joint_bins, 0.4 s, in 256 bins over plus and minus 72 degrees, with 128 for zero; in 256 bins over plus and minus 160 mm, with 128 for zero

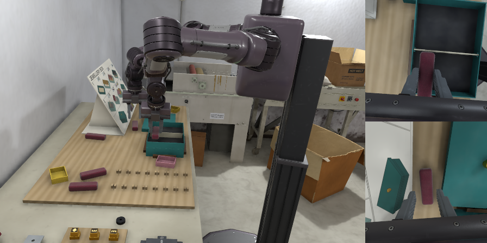R joints 89 8 -117 54 -66 15 25, 597 -90 73, 0 0 -100, -91 -41 0, 38. L joints 100 43 -121 115 -48 -2 -95, 427 96 110, 8 -28 -96, -96 -27 0, 28. Torso joints 834. Base. Camera 85 1108 592, 21 -90 -38, -97 -25 6

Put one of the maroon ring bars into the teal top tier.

128 128 128 128 128 128 128 89 124 126 127 125 130 127 126 55 128 128 128 128
